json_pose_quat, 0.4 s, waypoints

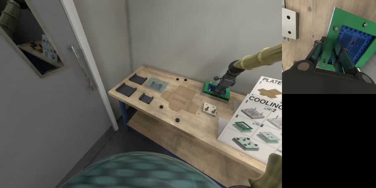R 719 -604 66, 1 0 -100, 86 -51 1, 28. Base. Camera 132 2 596, 72 3 -70, 4 -100 0
{"arm": {"position": [0.719, -0.604, 0.066], "rotation": [0.002, 0.868, 0.497, 0.004], "gripper": 0.028}, "base": [0.000, 0.000, 0.000]}

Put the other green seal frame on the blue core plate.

{"arm": {"position": [0.720, -0.604, 0.057], "rotation": [0.004, 0.868, 0.496, 0.005], "gripper": 0.000}}
